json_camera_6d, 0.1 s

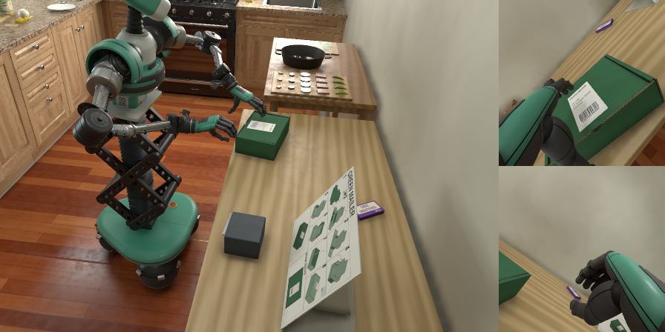R -74 -118 1515, 74 57 36, 67 -59 -45, 27, tips 14 26 124, 21 68 126, 3 67 126, -13 68 122, -28 70 109. L -14 -223 1763, 12 85 51, -90 -13 43, 96, tips 15 36 106, 21 -130 107, 4 -130 108, -13 -130 105, -30 -123 86. Base. Camera 935, 5 -82 -57
{"right": {"position": [-0.074, -0.118, 1.515], "rotation": [0.045, -0.570, 0.821, 0.674, -0.589, -0.446], "gripper": 0.027, "thumb": [0.014, 0.026, 0.124], "index": [0.021, 0.068, 0.126], "middle": [0.003, 0.067, 0.126], "ring": [-0.013, 0.068, 0.122], "little": [-0.028, 0.070, 0.109]}, "left": {"position": [-0.014, -0.223, 1.763], "rotation": [-0.430, 0.505, -0.749, -0.895, -0.132, 0.425], "gripper": 0.096, "thumb": [0.015, 0.036, 0.106], "index": [0.021, -0.130, 0.107], "middle": [0.004, -0.130, 0.108], "ring": [-0.013, -0.130, 0.105], "little": [-0.030, -0.123, 0.086]}, "base": [0.000, 0.000, 0.000]}

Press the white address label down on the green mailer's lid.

{"right": {"position": [-0.074, -0.118, 1.515], "rotation": [0.045, -0.570, 0.821, 0.674, -0.589, -0.446], "gripper": 0.027, "thumb": [0.014, 0.025, 0.124], "index": [0.021, 0.068, 0.126], "middle": [0.004, 0.068, 0.126], "ring": [-0.013, 0.067, 0.121], "little": [-0.028, 0.070, 0.109]}, "left": {"position": [-0.016, -0.203, 1.779], "rotation": [-0.430, 0.504, -0.749, -0.895, -0.133, 0.425], "gripper": 0.096, "thumb": [0.015, 0.036, 0.106], "index": [0.021, -0.130, 0.107], "middle": [0.004, -0.129, 0.109], "ring": [-0.013, -0.130, 0.105], "little": [-0.031, -0.125, 0.084]}, "base": [0.000, 0.000, 0.000]}
